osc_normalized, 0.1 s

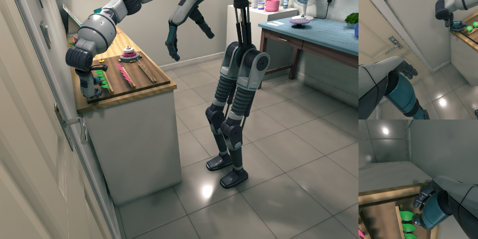R 732 -110 875, -42 -79 -45, 52 19 -83, 16, tips 22 40 154, 34 76 154, 9 76 155. L 419 350 1148, -30 0 -96, -96 0 30, 119, tips 22 14 152, 30 -130 154, 6 -130 154. Base. Camera 780 1089 1398, -30 -77 -56, -91 41 -7

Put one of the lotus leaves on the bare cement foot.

[-0.022, -0.014, -0.010, -0.050, 0.040, -0.025, 0.74, 0.000, 0.000, 0.000, 0.000, 0.000, 0.000, 0.000, 0.000, 0.000, 0.000, 0.000, 0.000, 0.000, 0.000, 0.000, -1.00, 0.000, 0.000, 0.000, 0.000, 0.000, 0.000, 0.000, 0.000, 0.000, 0.000, 0.000, 0.000]
